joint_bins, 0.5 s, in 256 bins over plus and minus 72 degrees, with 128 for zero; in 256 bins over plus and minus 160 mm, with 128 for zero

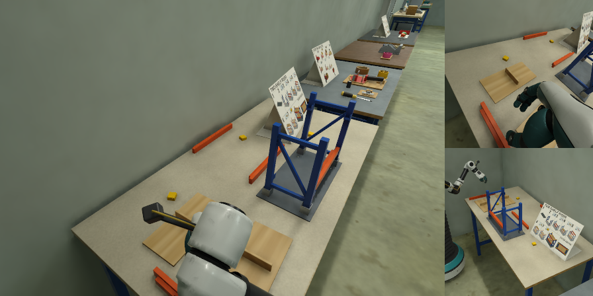R joints 36 5 93 -28 -108 81, 540 -352 201, 32 9 -94, 0 -99 -10, 41, tips 15 19 124, 23 75 126, 7 75 125, -10 40 66, -21 39 60. Torso joints 414. Base. Camera 442 -46 679, 8 -83 -56, -100 -10 0

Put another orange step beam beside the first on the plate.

127 114 91 103 129 183 109 128 128 128 128 128 128 128 128 128 128 128 128 128 128 128 128 128 128 128
